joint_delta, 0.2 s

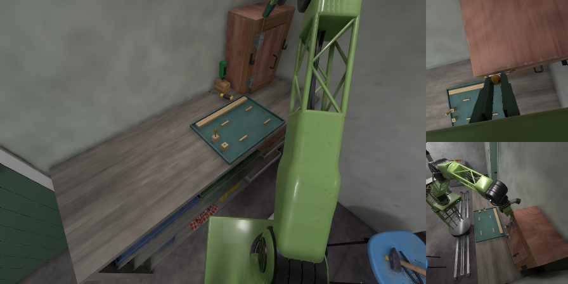R joints 5 44 52 23 66 125, 1118 -9 496, 35 33 -88, 69 -73 0, 16. Torso joints 730. Base. Camera 15 199 785, 62 4 -78, 6 -100 0

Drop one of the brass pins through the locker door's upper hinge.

R500500504501496499484 B500500500
